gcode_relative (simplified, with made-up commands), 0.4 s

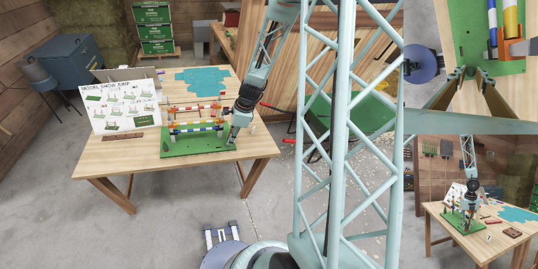R 646 71 58, 1 12 -99, 100 -9 0, 32. Base. Camera 58 213 754, 66 2 -75, 4 -100 0

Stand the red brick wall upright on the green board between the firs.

G91 G1 X0.0 Y0.0 Z0.0 A0.0 B0.0 C0.0 S54.1
